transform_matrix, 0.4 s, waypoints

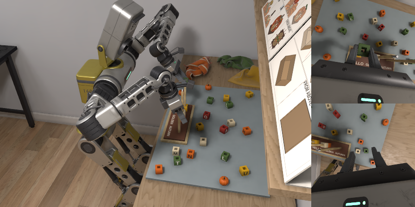R 409 -276 275, 34 16 -93, 42 -91 0, 47. L 374 80 214, 64 -1 -77, -1 -100 0, 29. Base. Camera 538 -1213 1027, -19 78 -59, 98 21 -4
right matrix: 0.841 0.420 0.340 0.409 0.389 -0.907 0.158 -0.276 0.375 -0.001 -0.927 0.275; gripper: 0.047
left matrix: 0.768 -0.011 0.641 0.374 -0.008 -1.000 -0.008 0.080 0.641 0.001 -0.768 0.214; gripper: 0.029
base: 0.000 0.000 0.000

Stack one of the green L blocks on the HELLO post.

right matrix: 0.841 0.420 0.340 0.409 0.390 -0.907 0.158 -0.276 0.375 -0.001 -0.927 0.275
left matrix: 0.766 -0.012 0.642 0.374 -0.008 -1.000 -0.008 0.080 0.642 0.001 -0.766 0.140; gripper: 0.000
